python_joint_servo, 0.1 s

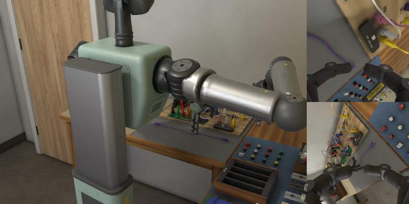R joints 110 101 -103 129 -53 8 -102, 478 -349 283, 55 44 -71, -48 -52 -70, 16, tips 0 -18 129, 23 102 130, 0 16 131, -23 102 129. L joints 34 7 -38 90 -65 -57 -102, 580 -89 81, 39 -43 -81, 73 -40 56, 16, tips 0 18 129, 23 -103 129, 0 -16 131, -23 -102 129. Torso joints 778. Base. Camera -797 -755 849, 73 55 -40, 59 -81 -3
right.servo_j([1.924, 1.763, -1.799, 2.258, -0.923, 0.139, -1.787])
right.gripper.move(0.016)
right.move_thumb(0.000, -0.018, 0.129)
right.move_index(0.023, 0.102, 0.130)
right.move_middle(0.000, 0.016, 0.131)
right.move_ring(-0.023, 0.102, 0.129)
left.servo_j([0.586, 0.116, -0.661, 1.567, -1.128, -0.992, -1.788])
left.gripper.move(0.016)
left.move_thumb(0.000, 0.018, 0.129)
left.move_index(0.023, -0.103, 0.129)
left.move_middle(0.000, -0.016, 0.131)
left.move_ring(-0.023, -0.102, 0.129)
torso.move(0.778)
base.move(0.000, 0.000, 0.000)

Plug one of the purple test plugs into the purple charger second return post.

right.servo_j([1.923, 1.763, -1.800, 2.259, -0.921, 0.138, -1.787])
right.move_index(0.023, 0.103, 0.129)
right.move_middle(0.000, 0.017, 0.131)
left.servo_j([0.615, -0.021, -0.547, 1.380, -1.253, -0.986, -1.585])
left.gripper.move(0.017)
left.move_middle(0.000, -0.017, 0.131)
torso.move(0.779)
